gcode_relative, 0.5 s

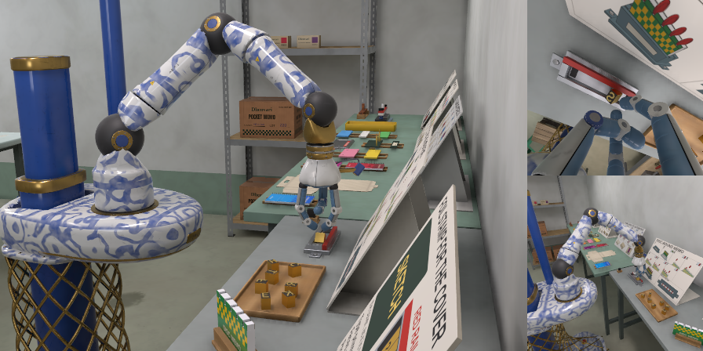R 533 70 59, 1 0 -100, 13 -99 0, 23, tips 0 28 103, 12 9 145, -12 9 145. Base. Camera 945 -1113 467, -41 88 -23, 91 42 -2

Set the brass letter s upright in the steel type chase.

G91 G1 X0.0 Y0.0 Z-0.1 A-0.3 B0.1 C0.0 S31.0
M100 (index) 8.9 2.2 1.4
M100 (middle) -9.1 2.3 1.4
